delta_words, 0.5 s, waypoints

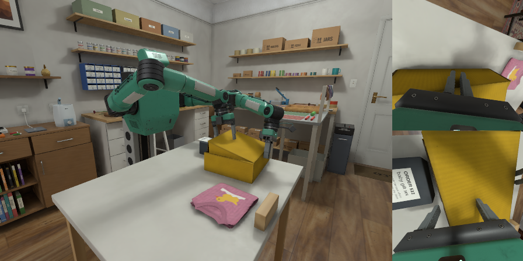R 152 271 914, 17 98 -13, 81 -21 -55, 86. L 330 330 810, -18 94 -30, -55 -35 -76, 12. Base. Camera 401, 0 25 97, 100 0 0

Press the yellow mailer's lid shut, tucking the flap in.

R left 5 down 3 away 4 tipaway 5 tipleft 6 close 1 L right 0 B500500500
